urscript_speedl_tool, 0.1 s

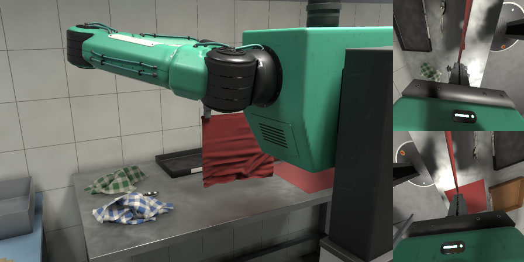R 284 249 1176, -3 99 12, -29 -12 95, 2. L 31 249 1100, -3 99 13, 28 13 -95, 2. Base. Camera 567, -1 27 96, 100 3 0

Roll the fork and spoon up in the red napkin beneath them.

speedl(in_tool([0.022, -0.086, 0.075, 0.11, -0.03, -0.01]), a=5) # right
rq_move(247) # right
speedl(in_tool([-0.022, 0.089, 0.078, -0.10, 0.02, 0.00]), a=5) # left
rq_move(247) # left
set_base([0.000, 0.000, 0.00])
